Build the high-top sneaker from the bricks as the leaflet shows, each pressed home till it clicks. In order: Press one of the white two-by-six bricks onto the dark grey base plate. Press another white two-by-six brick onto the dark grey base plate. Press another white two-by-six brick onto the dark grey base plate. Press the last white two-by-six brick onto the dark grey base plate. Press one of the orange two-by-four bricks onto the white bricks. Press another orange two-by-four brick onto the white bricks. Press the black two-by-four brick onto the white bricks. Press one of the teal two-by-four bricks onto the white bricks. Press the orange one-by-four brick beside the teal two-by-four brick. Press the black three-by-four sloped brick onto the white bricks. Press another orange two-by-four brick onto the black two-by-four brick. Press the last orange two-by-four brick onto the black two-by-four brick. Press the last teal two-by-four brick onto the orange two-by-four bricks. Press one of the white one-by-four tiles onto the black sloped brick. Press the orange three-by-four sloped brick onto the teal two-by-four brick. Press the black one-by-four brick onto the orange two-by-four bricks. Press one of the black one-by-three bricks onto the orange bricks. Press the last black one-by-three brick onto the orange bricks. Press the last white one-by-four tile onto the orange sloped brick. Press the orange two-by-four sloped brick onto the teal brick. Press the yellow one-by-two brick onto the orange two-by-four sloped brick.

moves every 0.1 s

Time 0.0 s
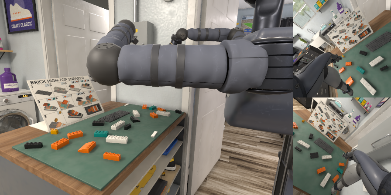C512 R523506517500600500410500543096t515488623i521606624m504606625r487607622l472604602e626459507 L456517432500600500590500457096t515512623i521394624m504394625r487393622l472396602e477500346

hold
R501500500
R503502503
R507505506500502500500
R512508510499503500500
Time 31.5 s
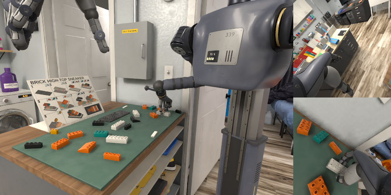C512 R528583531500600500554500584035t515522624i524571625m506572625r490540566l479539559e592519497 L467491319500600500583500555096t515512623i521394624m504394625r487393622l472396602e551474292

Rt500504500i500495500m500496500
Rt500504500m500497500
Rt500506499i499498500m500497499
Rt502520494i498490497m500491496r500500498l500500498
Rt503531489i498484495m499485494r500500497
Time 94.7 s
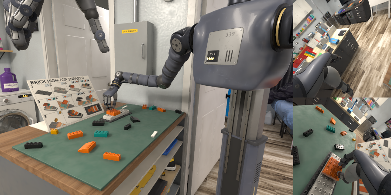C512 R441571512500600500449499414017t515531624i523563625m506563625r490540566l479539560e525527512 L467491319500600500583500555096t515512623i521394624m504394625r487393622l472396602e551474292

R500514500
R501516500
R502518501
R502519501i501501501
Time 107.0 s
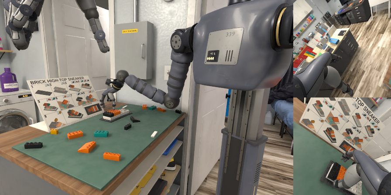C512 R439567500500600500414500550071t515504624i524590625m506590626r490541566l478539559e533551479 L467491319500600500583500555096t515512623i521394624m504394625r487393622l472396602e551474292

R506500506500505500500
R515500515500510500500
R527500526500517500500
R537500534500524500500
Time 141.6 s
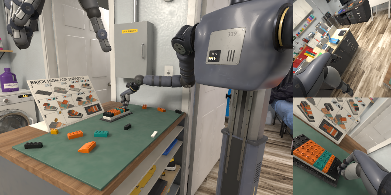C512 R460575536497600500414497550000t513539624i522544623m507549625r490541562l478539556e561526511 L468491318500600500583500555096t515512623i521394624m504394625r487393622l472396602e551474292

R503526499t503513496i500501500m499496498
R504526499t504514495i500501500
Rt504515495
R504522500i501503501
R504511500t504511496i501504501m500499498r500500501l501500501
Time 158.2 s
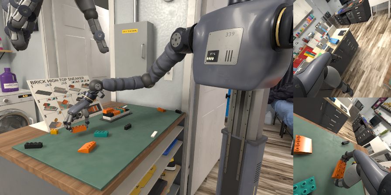C512 R416576444498600500423499436060t515507624i524582625m507582625r490540560l479540554e500525501 L467491318500600500583500555096t515512623i521394624m504394625r487393622l472396602e551474292

R523478543501493502500t500505500m500498500r500501499l500501499e523475539
R526485549501491502500t500504500i500498500e530475537
R526488552501491502500r500501502l500500501e535479531
R526489553500491502500t501504500l500499502e538487524
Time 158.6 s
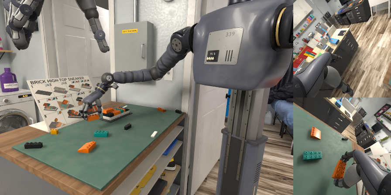C512 R427569465495600501432497427060t515507624i524582625m507583626r490541560l478541554e513515517 L467491319500600500583500555096t515512623i521394624m504394625r487393622l472396602e551474292

R527490554500491502500r500500502
R527490554501491502500t501505500
R526491552501492502500t500505500
R525492549500493501500
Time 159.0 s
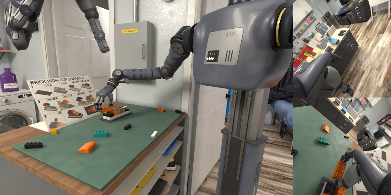C512 R438565488491600500442495419061t516507624i524582625m507582626r490541561l478540555e530513522 L467491319500600500583500555096t515512623i521394624m504394625r487393622l472396602e551474292

R521495543500493501500
R517500535501494501500
R512504524
R508505515500498500500
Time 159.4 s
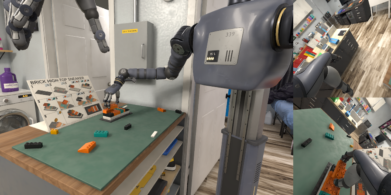C512 R445565501489599500448494415061t516507624i524582625m507583626r490541561l478540555e538514523 L467491319500600500583500555096t515512623i521394624m504394625r487393622l472396602e551474292

R503506507
R501506502
hold
R500501500
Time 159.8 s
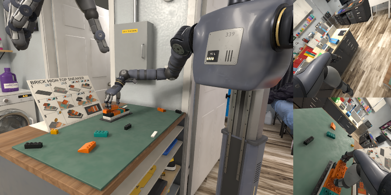C512 R446567502489599500449494414061t516507624i524582625m507583626r490541561l478540555e539515522 L467491319500600500583500555096t515512623i521394624m504394625r487393622l472396602e551474292

hold
hold
R500505498501501500500
R499511496
R499511497
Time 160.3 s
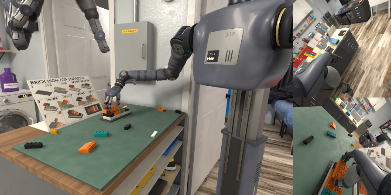C512 R445569501489599500448495415061t516507624i524582625m507583626r490541561l478540555e538515522 L467491319500600500583500555096t515512623i521394624m504394625r487393622l472396602e551474292

R499508499
R499504500
R499501500
R498500499
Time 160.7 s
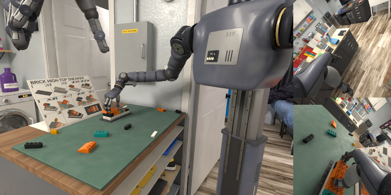C512 R445571501490599501448495415061t516507624i524582625m507583626r490541561l478540555e538516521 L467491319500600500583500555096t515512623i521394624m504394625r487393622l472396602e551474292

R497500499
R497501499500500497500
R497501500500500494500
R498501500500500493500
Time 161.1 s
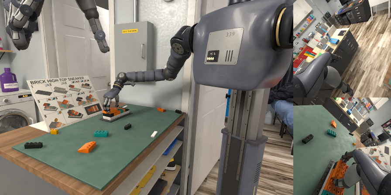C512 R444571501494600500448497415061t516507624i524582625m507583626r490541561l478540555e534515522 L467491319500600500583500555096t515512623i521394624m504394625r487393622l472396602e551474292

R499501500500500494500t500504500m500498500
Rt500501500i500499500m500499500
R500499500t500499500i500501500m500501500
Rt500498500i500502500m500502500
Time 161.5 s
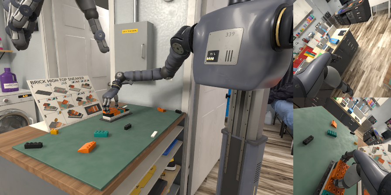C512 R444571501499600500448500415062t516506624i524583625m507583626r490541561l478540555e532514522 L467491319500600500583500555096t515512623i521394624m504394625r487393622l472396602e551474292

R500498500t500497500i500504500m500504500
R500494500i500503500e500494503
R501490500t500499500i500504500m500504500r500500501l500500501
R501488500500500499500t500501500i500502500r500500502l500500502
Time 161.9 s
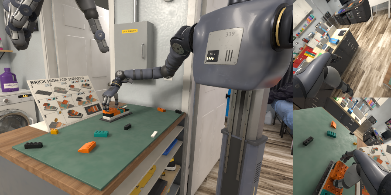C512 R444568501499600500448500415069t516504624i524587625m507587626r490541562l478540556e532512523 L467491319500600500583500555096t515512623i521394624m504394625r487393622l472396602e551474292

R500489500499499499500t499505500i500495500m499495500r500499505l501499504
R500493501t499513500i500488500m499488500
Rt500513500i500488500m500488500
R501500501t500512500i500488500m500488500
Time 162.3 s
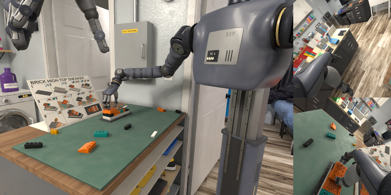C512 R444566501500600500449500414046t515516624i524576625m506577626r490540566l479539559e532511524 L467491319500600500583500555096t515512623i521394624m504394625r487393622l472396602e551474292

R501500501t500510500i500488500m500487500
Rt500509500i500488500m500487500
R500499501t500509500i500495500m500494500
Rt500503500m500499499
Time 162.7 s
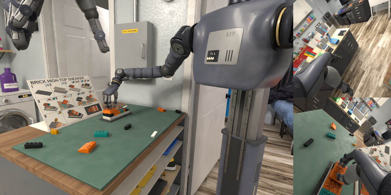C512 R444566501500600500449500414023t515526624i524565625m506564626r490540566l479539560e532511524 L467491319500600500583500555096t515512623i521394624m504394625r487393622l472396602e551474292

Rt501510497i499494498m500493497r500501499l500501499
Rt500502500i500497500m500498500r499500500l500501500
Rt500503500i500498500
Rl500500501
Rt501511497i499495498m500495498r500500499l500500499
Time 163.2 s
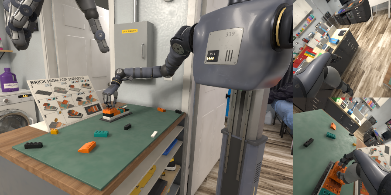C512 R444566501500600500449500414017t515530624i524562625m506562625r490540566l479540559e532511524 L467491319500600500583500555096t515512623i521394624m504394625r487393622l472396602e551474292

Rt500501500i500500501m500501500r501500500l500499500
Ri500501501m500501500
R501502500t499495502l500500501
R501505500i500501500
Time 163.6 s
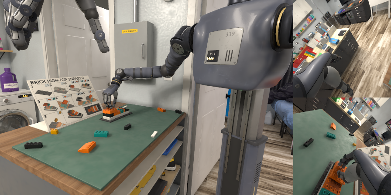C512 R444566501500600500449500414015t515532624i524562626m506562625r491540566l479539559e532511524 L467491319500600500583500555096t515512623i521394624m504394625r487393622l472396602e551474292

R500511500
R500515500r499500500
R501518501
R501520502m500503503
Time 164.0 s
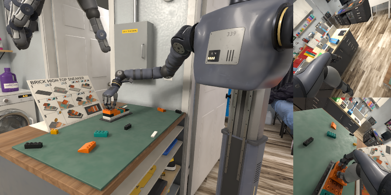C512 R444569501499600499449499414015t515530625i523560625m506559623r490540566l478539560e531512523 L468491318500600500583500555096t515512623i521394624m504394625r487393622l472396602e551474292

R501519503
Rt500502500i500503501m500505505
Ri500504501m501506505
R501516504m501507505
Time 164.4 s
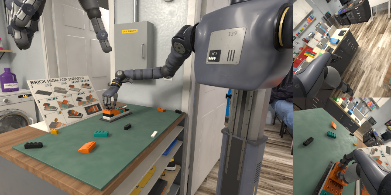C512 R444569500498600500449499414015t515529625i523560625m506558623r490540566l478539560e531513523 L468491318500600500583500555096t515512623i521394624m504394625r487393622l472396602e551474292

R501507504t501503499i501505501m501509505
R501498504t500499500i501510501m501514506
R501492503t500488500i501519500m500524505
R501487501t500479500i500521499m500532501
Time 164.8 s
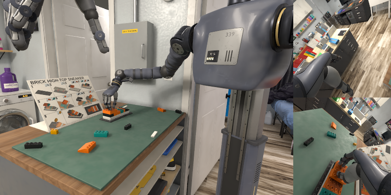C512 R444567502500600500449500414027t515528625i524570626m507570628r490540566l478539560e532512523 L467491319500600500583500555096t515512623i521394624m504394625r487393622l472396602e551474292

R501485499t500475500i500521499m499530497
R501487499i500512500m500512497
R500492499m500500499
Rm500494500
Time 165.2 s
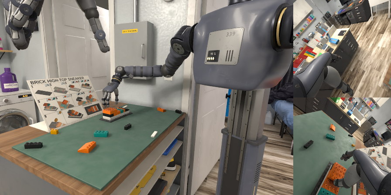C512 R444562501500600500449500414073t515504625i524590625m506594625r490540566l478539560e532510524 L467491318500600500583500555096t515512623i521394624m504394625r487393622l472396602e551474292

hold
hold
R500500492500504500500e503498502
R500501482500509500500
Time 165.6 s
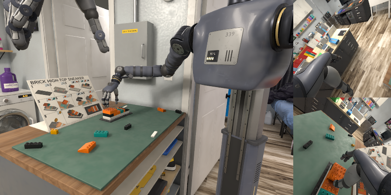C512 R444562500500600500447500415072t515503625i524590625m506590625r490540566l478539560e532510524 L467491319500600500583500555096t515512623i521394624m504394625r487393622l472396602e551474292

R501503469501516500500
R501505458500522500500
R501507449500526500500e508513494
R501509443500529500500e503529483
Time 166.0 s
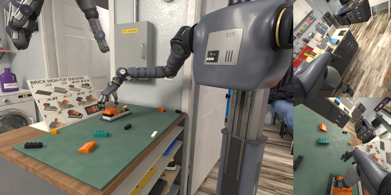C512 R444564483501600501424501435072t515503625i524590625m506590625r490540566l478539560e536513523 L467491319500600500583500555096t515512623i521394624m504394625r487393622l472396602e551474292

R500511442499530500500e498538475
R499513443499530501500e492542468
R499515447500529501500e489544461
R499515451500526501500e489544455
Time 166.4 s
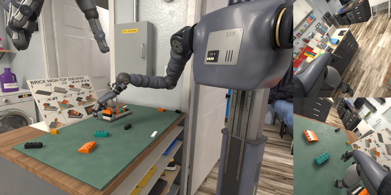C512 R444570458500600500404500474072t515503625i524590625m506590625r490540566l478539560e533531510 L467491319500600500583500555096t515512623i521394624m504394625r487393622l472396602e551474292

R499513459500522500500
R499511468500518500500
R500508478500512500500
R500506486500507500500
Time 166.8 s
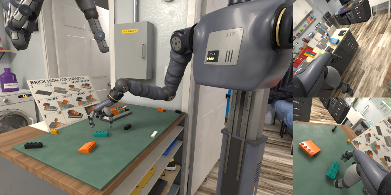C512 R443575443500600499400500500072t515503625i524590625m506590625r490540566l478539560e530544493 L467491318500600500583500555096t515512623i521394624m504394625r487393622l472396602e551474292

R500506494500504500500
R500506499
hold
hold
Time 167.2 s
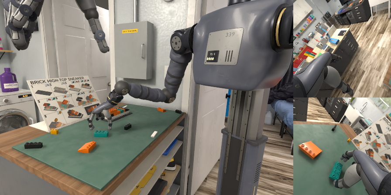C512 R443577442500600499400500504072t515503625i524590625m506590625r490540566l478539560e530545491 L467491319500600500583500555096t515512623i521394624m504394625r487393622l472396602e551474292

hold
R501507500501500500500
R501515500
R501516500
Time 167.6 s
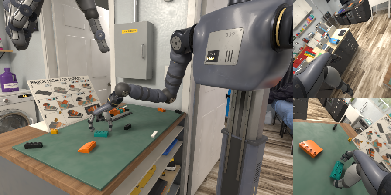C512 R443580442500600500400500504072t515503625i524590625m506590625r490540566l478539560e531546490 L467491319500600500583500555096t515512623i521394624m504394625r487393622l472396602e551474292

R500512500t500504500i500496500m500496500
R500507500i500495500m500495500
R500503500t500504500m500495500
Rt500504500i500497500m500496500
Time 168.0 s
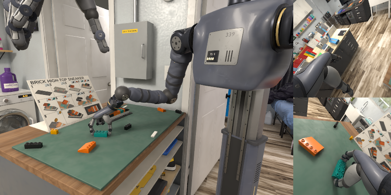C512 R443584442500600500400500504064t515507625i524586625m506586625r490540566l478539560e532546490 L467491319500600500583500555096t515512623i521394624m504394625r487393622l472396602e551474292

Rt500508500i499496500m500496499r500501499l501500499
Rt501519498i499490499m500491498r500500497l501500497
Rt501527497i499487499m500488498
Rt501522497i499489499m500490498r500500497
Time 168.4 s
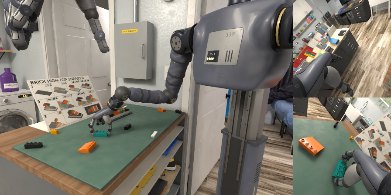C512 R443584442500600500400500504059t515510624i524583625m506584625r490540564l479539558e532546490 L467491319500600500583500555096t515512623i521394624m504394625r487393622l472396602e551474292

R500499500t501518498m500490499r500500497l501500497
R501492504t501513499i499492500m500493499
R501484511500502501500t501509500i500494500m500495500r500500497
R501477523499505501500t501507500i500496500m500496500r500501497l500500498
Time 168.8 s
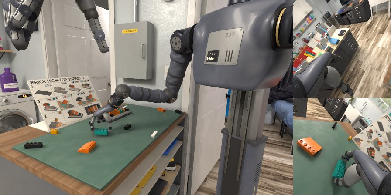C512 R443580444499600500400499505059t515509624i524583625m506584625r490540561l479539555e532545491 L467491318500600500583500555096t515512623i521394624m504394625r487393622l472396602e551474292

R502473536499507501500t500506500m500497500
R503476548499509501500t500506500i500497500l500501499
R504480556498511501500t500507500r500502500
R504482558498512501500t500508500i500496500m500496500r500502500
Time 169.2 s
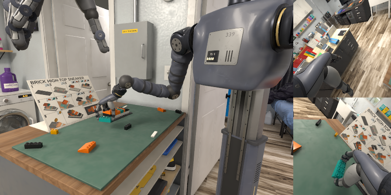C512 R445570463498600498402498519060t515508625i524583625m506584625r490541559l479540553e539540499 L467491319500600500583500555096t515512623i521394624m504394625r487393622l472396602e551474292

R503483558499512501500t500510500i499495500r500501499l500501499e520486518
R503485558499512502500m500495499r500501498
R503487559499512502500l500501498
R504493558499511502500t501510499
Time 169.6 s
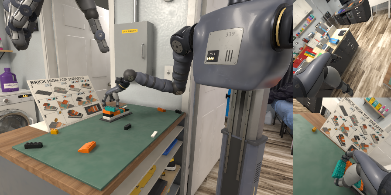C512 R446563489494600496407496536060t515509625i524583626m507583625r490542557l478541552e547535505 L467491319500600500583500555096t515512623i521394624m504394625r487393622l472396602e551474292

R504498555499511502500t501511499r499501499
R503501547499510501500
R502503537500508501500
R501505526500505501500t500508500
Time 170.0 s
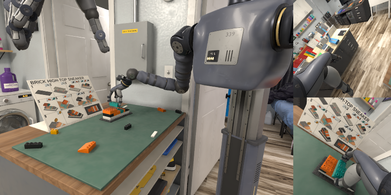C512 R448563510492600495413495549059t515509624i524583626m507583625r490543556l478542551e552533506 L467491319500600500583500555096t515512623i521394624m504394625r487393622l472396602e551474292

R501506516500503501500t500506500i500496500m499497500
R501506507t500505500i500497500r500499501l501499501
R500505502t500506500r500499502l501499502
Rt500508500i500496500
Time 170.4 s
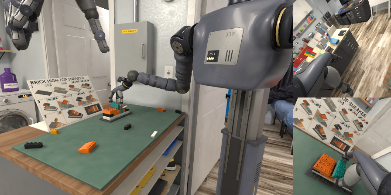C512 R448566514491599495414495551060t515508624i524583626m506584626r490542557l479541552e553534506 L467491319500600500583500555096t515512623i521394624m504394625r487393622l472396602e551474292

Rt500509500m500496500
Rm500495499r500500499l500501499
hold
R500501500i500495500r500501498
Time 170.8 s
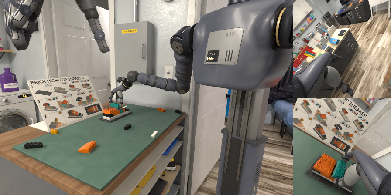C512 R448566514491599495414494551060t515509625i524583626m506583625r490542558l478541552e553534506 L467491319500600500583500555096t515512623i521394624m504394625r487393622l472396602e551474292

R499508500500501500500
R499514500500501499500t501510499l500500499
R499513499
R500508499r500500499e501500501
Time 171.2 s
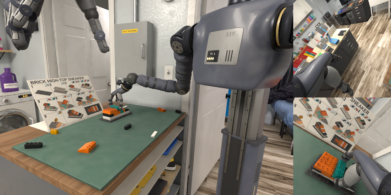C512 R448570514492600495415495552059t515509624i524583626m506583625r490543557l478542551e553535504 L467491319500600500583500555096t515512623i521394624m504394625r487393622l472396602e551474292

R499504500t500509500m500496500
R498501500t500507500i500497500m500497500r500500501
R498500499t500505500m500498500r500499502l501499502
R497501499i500498500r500499503
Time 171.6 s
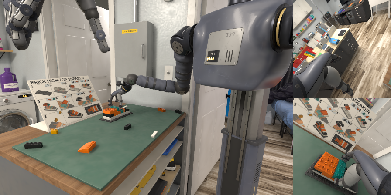C512 R447571514492600495415495552060t515508624i524583626m506583626r490543557l478541552e552535505 L467491319500600500583500555096t515512623i521394624m504394625r487393622l472396602e551474292

R497501499501500497500r500499503l501499503
R497501499503500495500
R498501499503500494500t501506500
R499501499503500495500t500505500
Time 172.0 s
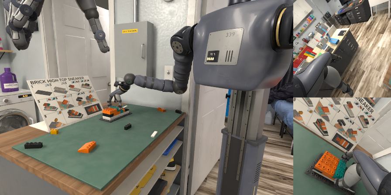C512 R446572514498600498415499552060t515508624i524583626m506583626r490542560l479540554e548534506 L467491319500600500583500555096t515512623i521394624m504394625r487393622l472396602e551474292

Rt500502500i500499500m500499500
Rt500499500i500501500m500501500l500500499
R500500500t500498500i500502500m500502500
R500499500t500497500i500503500m500503500
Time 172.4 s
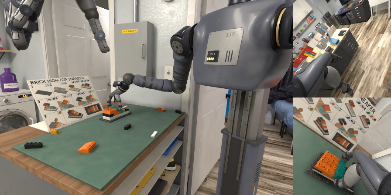C512 R446572513500600500415500552063t514506624i524585626m506585626r490542560l478540554e547534507 L467491319500600500583500555096t515512623i521394624m504394625r487393622l472396602e551474292

R500494500i500503500m500503500
R500489500t500499500m500503500r500500501l500500502
R501487500r500499503l501499504
R501489500r500499504
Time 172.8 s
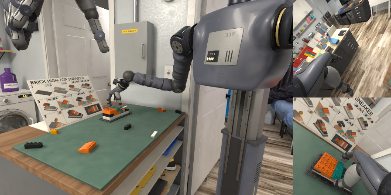C512 R446567513500600500415500552068t514505624i524587626m506588626r490541562l479539556e547533508 L467491319500600500583500555096t515512623i521394624m504394625r487393622l472396602e551474292

R500493500r500498503l501499504
Rr500500502l500500502
Rr500500502
Rt501505500i499497500m500496500l500500501
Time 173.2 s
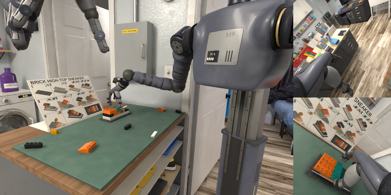C512 R446566513500600500415500552068t514505624i524587626m506588626r490540565l479539559e546533508 L467491319500600500583500555096t515512623i521394624m504394625r487393622l472396602e551474292

Rt501513500i499489500m500488500
R501500499m500488500r500500501
Rt500512500i500489500m500488500
Rt500510500i500487500m500487500
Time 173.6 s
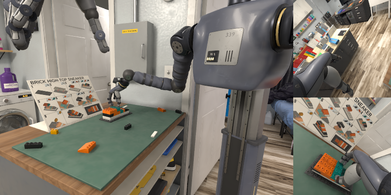C512 R446566513500600500415500552041t515519624i523575626m506574626r490540566l479539560e547533508 L467491319500600500583500555096t515512623i521394624m504394625r487393622l472396602e551474292

Rt500509500i500487500m500487500
Rt500509500i500493499m500494499
Rt500503500
Rt500510498i500493498m500494498r500500499l500500499
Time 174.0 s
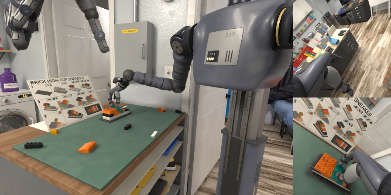C512 R446566513500600500415500552023t515527624i523565625m506566625r490540566l479539560e547533508 L467491319500600500583500555096t515512623i521394624m504394625r487393622l472396602e551474292

Rt500502500i500497500m500497500r500499500l501500500
Rt500508498i500497499m500497499r500500499
Rt502520493i499492498m500492497r500500498l500501498
Rt500502500i500500501m500499500r500501500l500501500
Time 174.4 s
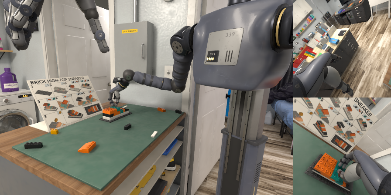C512 R446566513500600500415500552001t516542621i523557623m506558623r490540565l479539558e547533508 L467491319500600500583500555096t515512623i521394624m504394625r487393622l472396602e551474292

Rt501508498i499496499m500495499r500500499l500500499
Rt499488505i501506502m500505503r500500502l500500501
R501499500t499491503l500499501
Rm500505502r500500501
